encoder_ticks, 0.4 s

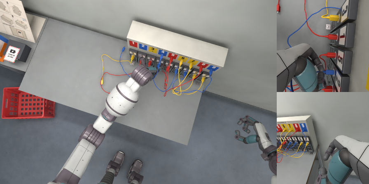R joints 39 71 -35 97 99 -49 19, 651 -403 265, -8 59 -80, 100 5 -7, 13, tips 24 35 133, 26 82 135, 9 55 93. L joints 38 8 -16 87 21 -92 152, 801 89 126, 65 -56 -51, 30 -43 85, 0, tips 22 -47 132, 29 -62 133, 9 -56 79. Torso joints 567. Base. Camera 463 57 1286, 14 7 -99, 43 -90 -1
2495,2854,1647,3151,3172,1489,2264,13,24,35,133,26,82,135,9,55,93,2477,2133,1861,3037,2282,1005,3780,0,22,-47,132,29,-62,133,9,-56,79,567,0,0,2048

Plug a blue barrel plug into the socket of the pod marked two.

2496,2851,1646,3148,3170,1487,2264,13,24,35,133,25,83,135,8,54,93,2483,2134,1862,3026,2287,1004,3774,0,28,-73,116,34,-38,116,9,-56,79,567,0,0,2048
